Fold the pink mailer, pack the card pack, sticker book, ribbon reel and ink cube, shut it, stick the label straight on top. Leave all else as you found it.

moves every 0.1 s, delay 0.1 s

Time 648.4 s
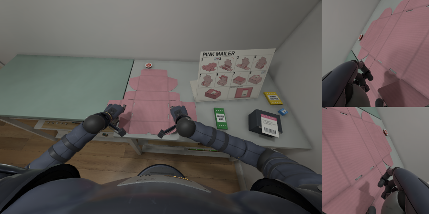C558 R523650324521596517467491594027t522519606i516579607m506544574r490540566l479539559e597614263 L442650327483597518460510409026t522480606i516422608m506456574r490460566l479461559e385608238 E504558

R506501498498493500500t509495499 L493502498499507501500t508505500
Rt505495499 Lt504505500
R500499499501499500500t497496500 Lt491502501
Rt489498501 L500499501500500500500t488500501
Rt488500501 Lt489499501
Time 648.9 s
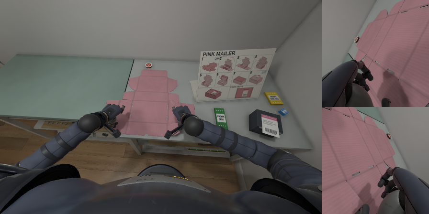C558 R525650323519597516459493591031t531515606i516579607m506544574r490540566l479539559e601612262 L440650326483597518453508412031t529486607i516422608m506456574r490460566l479461559e382604238 E504558

Lt492499500
Rt494501500 L499500500
R492501499499499500500t496500500e495501506 L495505499499504499500
R478503498499497501500e486505510 L490512499498511497500
R468503498499496501500 L485516499498516496500
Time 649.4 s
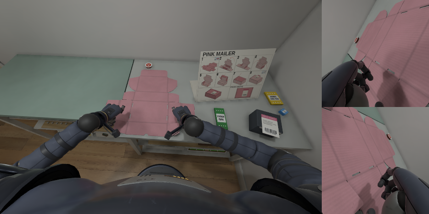C558 R523650323518597516459493591031t517516607i516579607m506544574r490540566l479539559e600612263 L439651326484597518451508413030t516485607i516422608m506456574r490460566l479461559e380602238 E504558

R466504497499496501500 L483517499497517495500
R464509497499495502500 L488515499498515495500
R460518499499494503500 L497512499499512495500
R464526501499494504500 L504512497499511495500
R475530501500496504500e486507499 L506513497499511495500
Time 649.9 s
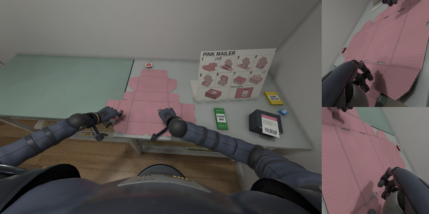C558 R502657322513598516450493586031t516515607i516579607m506544574r490540566l479539559e584619267 L434660325498599516428510431030t516484607i516422608m506456574r490460566l479461559e369585246 E504558

R487524500500498504500 L511508498500508492500
R496511500500499502500 L520500499500503489500
L521493499499500489500
L514489499499500492500
L508486500500500495500
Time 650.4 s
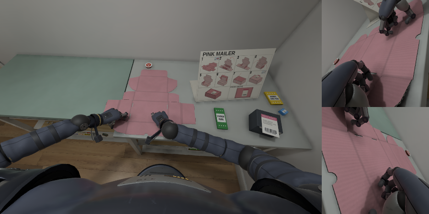C558 R496664322509598516447491585030t515516607i516579607m506544574r490540566l479539559e582619267 L442661324514598515425521437030t516485607i516422608m506456574r490460566l479461559e369584250 E504558

Rt502499500 L509484500500500495500
L512482499499500494500
Rt503499500 L515483499499500494500
L518486500499500492500
L521489500499500490500
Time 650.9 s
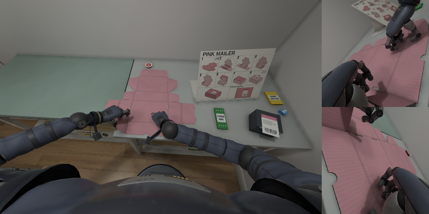C558 R496664322509598515447492585030t515516607i516579607m506544574r490540566l479539559e582619267 L450652324526596515428529437030t516485607i516422608m506456574r490460566l479461559e368582251 E504558

L523494499500500493500
Rt503499501 L525500498500501499500
L524509498500501506500
Rt504498501 L521520499501500512500
L515527500501499514500
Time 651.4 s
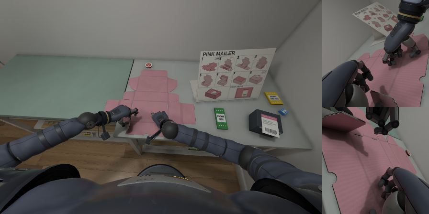C558 R497664322509598515447492585030t515516607i516579607m506544574r490540566l479539559e582619267 L461651323530594514428532438030t515485607i516422608m506456574r490460566l479461559e373591251 E504558

L508529501501499514500
R505494499500501499500 L502522501501499510500
R512479499501502497500 L500510500
R524470500502504497500t500500499
R537474500501506497500t498501499 Lt500501500
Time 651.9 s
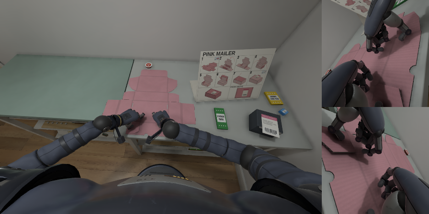C558 R499659322511598516448492585032t519514608i516579607m506544574r490540566l479539559e583619268 L465662323511598516424518437029t516484607i516422608m506456574r490460566l479461559e383605249 E504558

R545485499500505497500e534486493
R547495498t498500500
R541507497499496501500t499500500
R532518496498489504500
R519520498499486506500 Lt500502500
